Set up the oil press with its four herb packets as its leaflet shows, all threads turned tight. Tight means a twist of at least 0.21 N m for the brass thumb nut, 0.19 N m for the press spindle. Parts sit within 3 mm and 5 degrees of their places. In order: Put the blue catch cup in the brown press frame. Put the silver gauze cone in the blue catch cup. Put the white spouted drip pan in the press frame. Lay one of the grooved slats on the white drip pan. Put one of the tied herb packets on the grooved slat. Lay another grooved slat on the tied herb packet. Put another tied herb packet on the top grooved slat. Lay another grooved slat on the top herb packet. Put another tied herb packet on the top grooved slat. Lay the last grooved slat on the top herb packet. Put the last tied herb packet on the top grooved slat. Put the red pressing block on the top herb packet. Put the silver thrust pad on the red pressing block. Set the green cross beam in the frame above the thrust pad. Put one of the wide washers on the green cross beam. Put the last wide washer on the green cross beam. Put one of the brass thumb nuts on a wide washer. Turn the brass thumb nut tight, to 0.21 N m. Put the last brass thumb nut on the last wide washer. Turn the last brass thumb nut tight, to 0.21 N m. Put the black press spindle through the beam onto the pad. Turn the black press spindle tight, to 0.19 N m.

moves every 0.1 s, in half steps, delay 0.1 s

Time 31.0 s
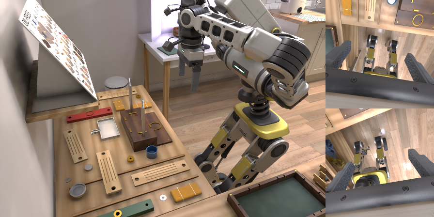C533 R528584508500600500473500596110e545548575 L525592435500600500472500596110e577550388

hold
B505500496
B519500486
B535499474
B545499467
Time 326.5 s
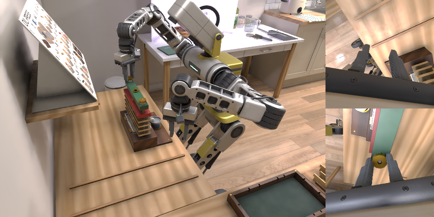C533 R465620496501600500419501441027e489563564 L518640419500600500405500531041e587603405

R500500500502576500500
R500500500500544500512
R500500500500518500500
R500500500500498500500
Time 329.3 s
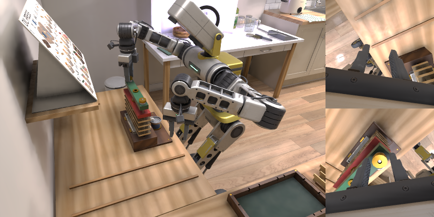C533 R465620496501600501502499600039e471584565 L518640418500600500405500531041e587603405

R500500500498394500500
R500498500500400500500e500502500
R498500500500426500500
R502500500500456500483
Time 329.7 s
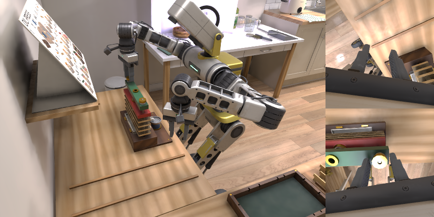C533 R465620496500600500438500578039e471584565 L518641418500600500405500531041e587603405

R500500500500480500500
R500500500
hold
R500500500500500500492
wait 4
R500500500500544500500e510478504
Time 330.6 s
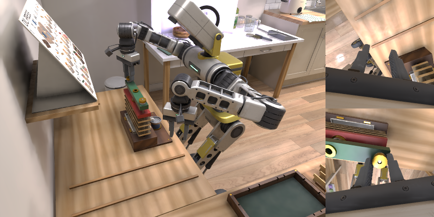C533 R465620496500600500431500572029e471585565 L518641418500600500405500531041e587603405

R500500500500588500500
R500500500500606500500e514474504
R500500500500606500500
R500500500500606500500
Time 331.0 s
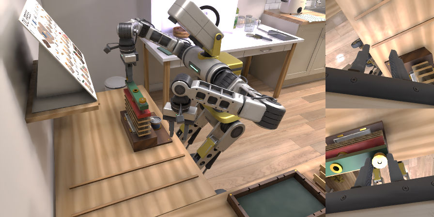C533 R465620496500600500485500599029e474579566 L518641419501600500405500531041e587603405

R500500500500606500500
R500500500502606500500e514476500
R500500500502606500500
R500500500502606500500
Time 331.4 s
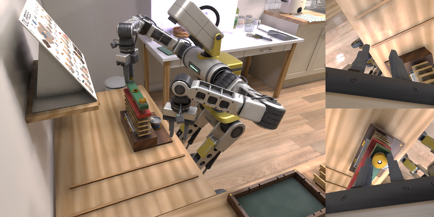C533 R465620496501600500560499580029e477575566 L518640419500600500405500531041e587603405

R500500500500606500500
R500500500500606500500e518478498
R500500500502606500500
R500500500502606500500
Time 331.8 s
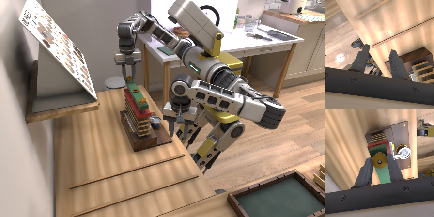C533 R465620496501600500599499514029e480571566 L518641419501600500405500531041e587603405

R500500500500606500500
R500500500500606502500
R500500500502606500500
R500500500502606500500
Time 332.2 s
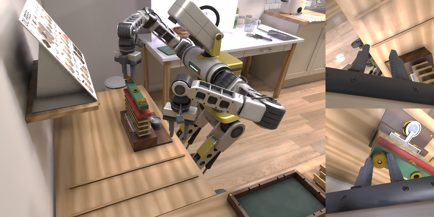C533 R465620496500600500580500440029e483567565 L518641419500600500405500531041e587603405

R500502500502606502500
R500502500500606502500
R500502500500606500500
R500502500502606500500e530478487
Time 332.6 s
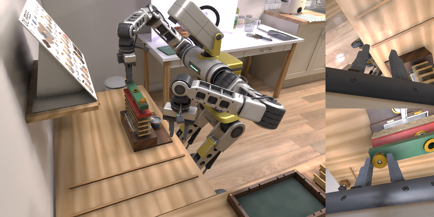C533 R465620496500600500514500401029e488563564 L518640419500600500405500531041e587603405

R500500500502606500500e522484489
R500500500502606500500e506496496
R500500500500606500500e496502500
R500502500500606500500
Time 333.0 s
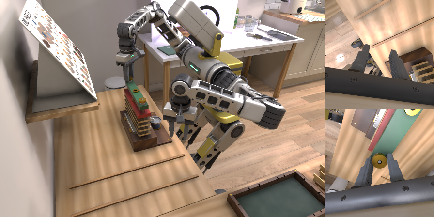C533 R465620496500600500439500421029e490561563 L518641419500600500405500531041e587603405

R500500500500602500500e504498498
R500500500502574500500
R500500500500542500510
R500500500500518500500
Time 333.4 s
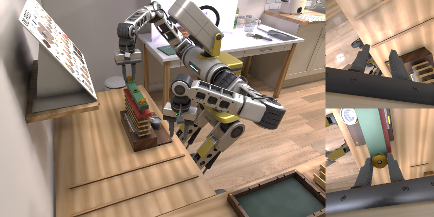C533 R465620496500600500404500471030e492560563 L518641419501600500405500531041e587603405

R500500500500498500500
R500502500500454500500
R502502500500410500500
R500500500500390500500
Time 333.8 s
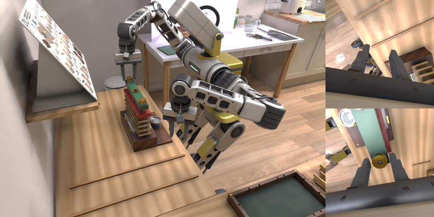C533 R465621496500600500407500463039e491561563 L518641418500600500405500531041e587603405

R500500500500388500500
R500500500500388500500
R500500500500388498500
R500500500500388498500
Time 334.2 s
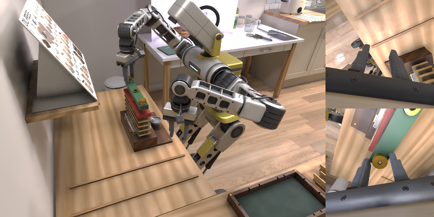C533 R465621496500600500464500407039e484566565 L518641418500600500405500531041e587603405

R498500500500388500500
R500500500500388500500
R500500500498388500500e484518502
R500500500498388500500
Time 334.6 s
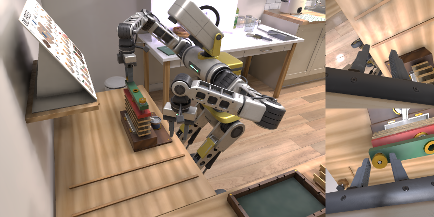C533 R465621496501600501554500416039e479573566 L518641418500600500405500531041e587603405

R500500500500388500500
R500500500500388500500
R500500500500388500500
R500500500500388500500e490516498
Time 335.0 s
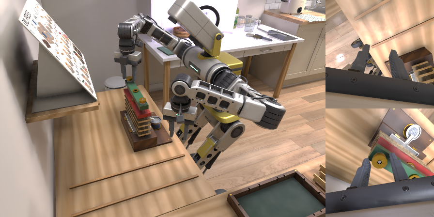C533 R465620496500600500599500484039e475577566 L518641418500600500405500531041e587603405

R500500500500388498500
R500500500500388498500
R500502500500388500500
R500502500500388500500
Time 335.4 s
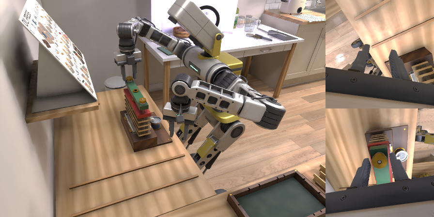C533 R465620496501600500578499562039e473582565 L518641418500600500405500531041e587603405

R500500500500388500500e492514498
R500500500500388500500
R500500500500394498500e498506500
R500500500500422498500e504494502
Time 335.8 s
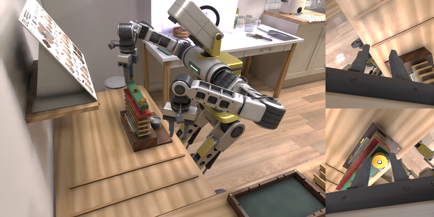C533 R465621496500600501507499600039e471584565 L518641419500600500405500531041e587603405

R500498500500456500483
R500500500500480500500
hold
hold
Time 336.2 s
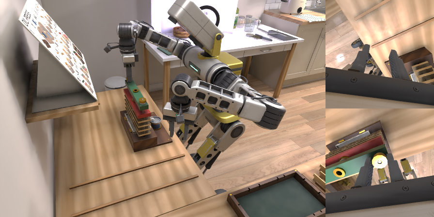C533 R465620496501600501477500597029e472584565 L518641418500600500405500531041e587603405

R500502500500500500492
hold
R500502500500522500500
R500502500500564500500
R500502500500594500500e510480504
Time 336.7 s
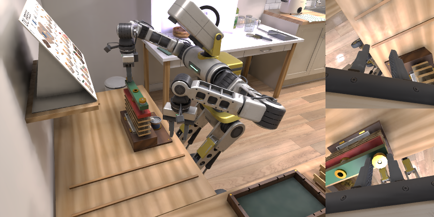C533 R465620496501600501497500600029e472583565 L518641419500600500405500531041e587603405

R500502500500604500500
R500502500500604502500
R500502500500604502500
R500502500500604500500
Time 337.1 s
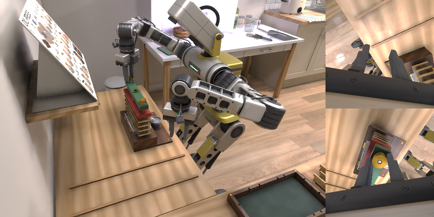C533 R465620496500600500568500574029e474579566 L518641418500600500405500531041e587603405

R500502500500602500500
R500502500502602500500e514478500
R500502500502604500500
R500502500500604500500
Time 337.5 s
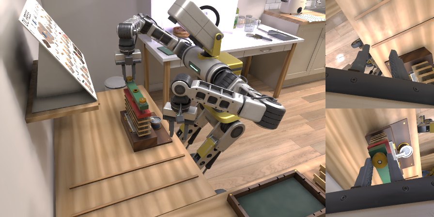C533 R465620496500600500599500516029e476576566 L518640419500600500405500531041e587603405

R500502500500604500500
R500502500502604500500e520478497
R500502500502602500500
R500502500502602500500
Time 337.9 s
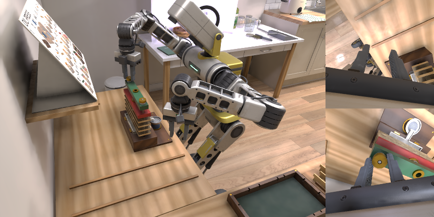C533 R465621496501600500576500435029e480570566 L518641418500600500405500531041e587603405

R500502500500604502500
R500502500500604502500
R500502500502602500500e524476491
R500502500502602500500
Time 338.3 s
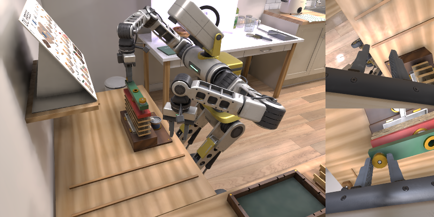C533 R465621496500600500519500402029e483567566 L518640419500600500405500531041e587603405

R500502500502604500500
R500502500502604500500
R500502500500604500500
R500502500500604500500e516490494
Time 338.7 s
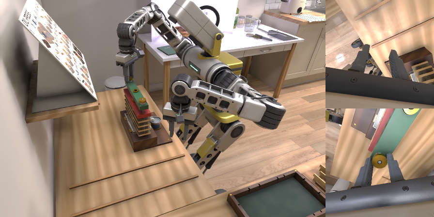C533 R465621496501600500437500422029e490562563 L518641419500600500405500531041e587603405

R500502500502602500500
R500502500502586500500
R500502500502558500500
R500502500500530500510
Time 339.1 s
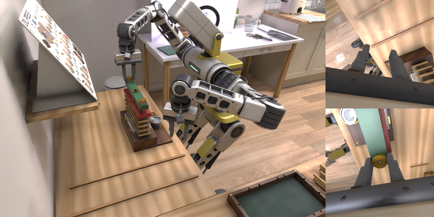C533 R465621496500600500405501469029e492560562 L518640419500600500405500531041e587603405

hold
R500500500500474500500
R500498500500428500500
R500498500500398500500
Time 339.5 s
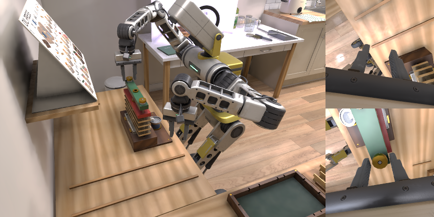C533 R465621496500600500411501454039e491561563 L518641418500600500405500531041e587603405

R500500500500390500500
R500500500500388500500
R500500500500388500500
R500500500500388498500
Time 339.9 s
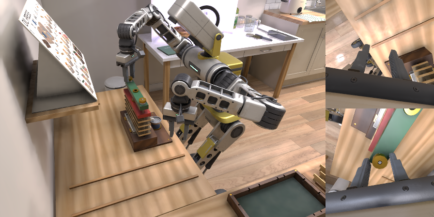C533 R465621496500600501473501404039e485566565 L518641418500600500405500531041e587603405

R500500500498388498500
R500500500498388500500e482518506
R500500500500388500500
R500500498500388500500
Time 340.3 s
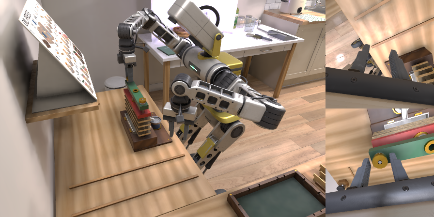C533 R465621496500600500554500416039e480570566 L518641419500600500405500531041e587603405

R498502500500388500500
R500502500500388500500
R502500500500388500500e486518500
R500500500500388498500
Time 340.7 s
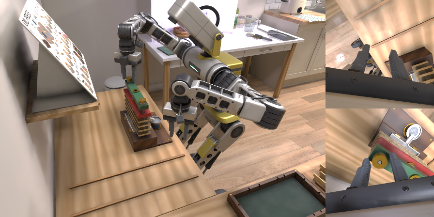C533 R465621496500600501599500483039e477575566 L518640418500600500405500531041e587603405

R500500500500388498500
R500500500498388500500
R500500500498388500500e490516500
R500500500500388500500
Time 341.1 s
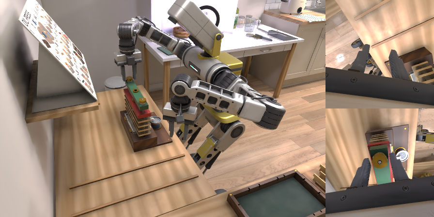C533 R465621496500600500579500562039e474580566 L518641419500600500405500531041e587603405

R500500500500388500500
R500500500500388500500
R500500500500388500500
R500500500500406500500e494512496
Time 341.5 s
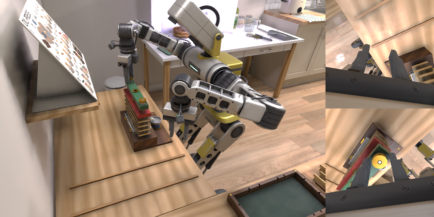C533 R465621496500600500507500600039e471584565 L518641419500600500405500531041e587603405

R500502500500438500500
R500500500500468500483
hold
hold
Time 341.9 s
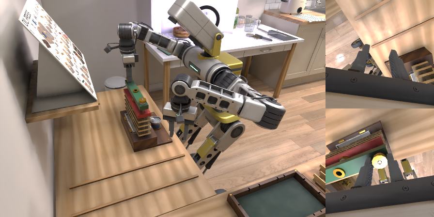C533 R465621496500600500477500597029e471585565 L518640419500600500405500531041e587603405

R500500500500500500500
R500500500500500500492
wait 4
R500500500500546500500
R500500500502592500500
R500500500502612500500e510478502
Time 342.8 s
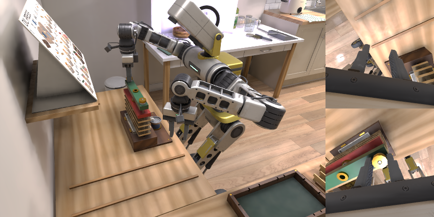C533 R465621496500600500510500600029e471584565 L518641418500600500405500531041e587603405

R500500500500612500500
R500500500500612500500
R500500500500612500500
R500500500500612500500e514478502
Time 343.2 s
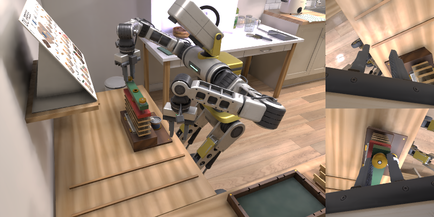C533 R465621496501600500580499559029e473580566 L518641419500600500405500531041e587603405

R500500500502612500500
R500500500502614500500
R500500500500614500500
R500500500500612502500
